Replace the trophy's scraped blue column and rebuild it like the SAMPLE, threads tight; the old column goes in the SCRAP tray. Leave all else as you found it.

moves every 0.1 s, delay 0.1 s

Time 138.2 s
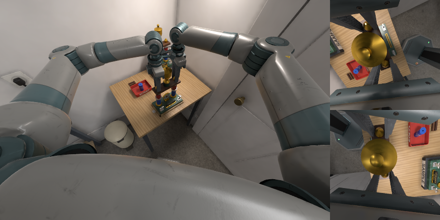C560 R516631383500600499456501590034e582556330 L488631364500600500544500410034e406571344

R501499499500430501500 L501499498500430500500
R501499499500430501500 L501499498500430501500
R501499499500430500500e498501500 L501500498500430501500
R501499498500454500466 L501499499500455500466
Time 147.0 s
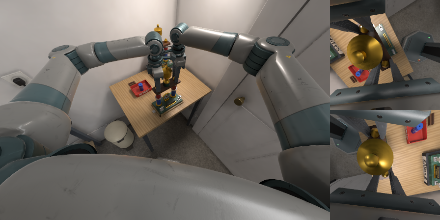C560 R516632383500600499466501594034e582556330 L488632364500600500535500406033e406570344

R500499499500430500500 L500500498500430500500
R501498499500430500500 L500499499500430500500
R501499498500430501500e498500501 L501499499500430500500
R501499498500437501466 L501499499500438500466
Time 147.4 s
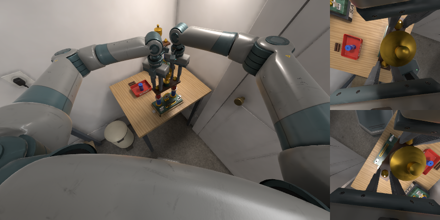C560 R516632384501600500408501539034e581556330 L488632364500600500592500462033e406573344

R501499499500475501500 L501499499500476500500
R501499499501520500500 L501499499500520500500
R501499499501553500500e498501500 L501499498500553500500e501490503
R501499499500567500500 L501499498500566500500
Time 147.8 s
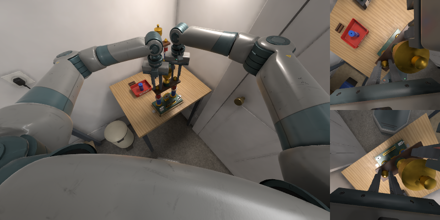C560 R516632383500600500404500528026e582556330 L488631364500600500596500472025e407574344

R501499499500570500500 L501499498500569500500
R501499499500570500500e498501500 L501499499500570500500
R501499499500570500500 L501499499500570500500
R501499499500570500500 L500499499500570500500
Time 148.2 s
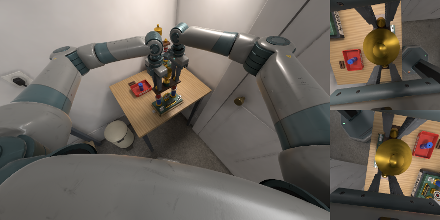C560 R516632384500600500455500589026e582556330 L488632364500600500545500411025e406571344

R501499499500570500500 L500499499500570500500
R501499499500570500500e498503500 L500499499500570500500
hold
R501499498500503500500 L500499499500503500500
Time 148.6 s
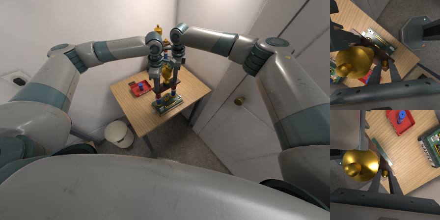C560 R516632384500600500524500597026e582557330 L488632364500600500476500403025e406569345

R501499498500463500510 L500499499500463500510
R501499498500440500508e497499501 L500499499500440500508e503506500
R501499499500433500500 L501499499500433500500
R500498499500432500500 L501498498500432500500
